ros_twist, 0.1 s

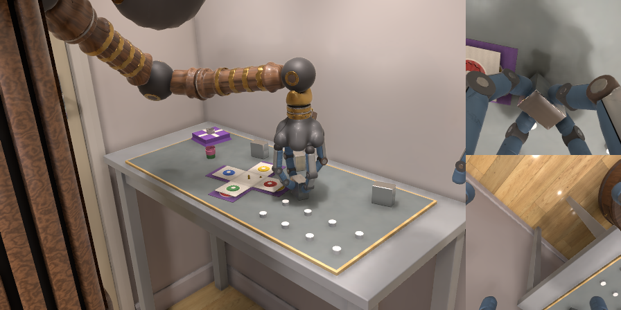R 482 -572 242, 0 0 -100, 0 100 0, 195, tips 0 -110 179, 109 0 179, 0 109 179, -109 0 179. L 574 -20 51, 0 0 -100, 93 -37 0, 23, tips 0 21 176, 32 1 179, 1 -22 177, -30 0 179. Camera -241 -773 598, 57 72 -39, 76 -64 -7

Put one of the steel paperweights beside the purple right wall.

right_twist: {linear: {x: 0.001, y: 0.000, z: 0.000}, angular: {x: 0.00, y: 0.00, z: 0.00}}
right_gripper: {position: 0.195}
right_thumb: {thumb_x: 0.000, thumb_y: 0.000, thumb_z: 0.000}
right_index: {index_x: 0.000, index_y: 0.000, index_z: 0.000}
right_middle: {middle_x: 0.000, middle_y: 0.000, middle_z: 0.000}
right_ring: {ring_x: 0.000, ring_y: 0.000, ring_z: 0.000}
left_twist: {linear: {x: 0.010, y: 0.001, z: -0.016}, angular: {x: 0.00, y: 0.00, z: 0.00}}
left_gripper: {position: 0.008}
left_thumb: {thumb_x: 0.000, thumb_y: 0.120, thumb_z: 0.099}
left_index: {index_x: 0.214, index_y: 0.003, index_z: 0.176}
left_middle: {middle_x: -0.002, middle_y: -0.161, middle_z: 0.155}
left_ring: {ring_x: -0.211, ring_y: 0.001, ring_z: 0.187}
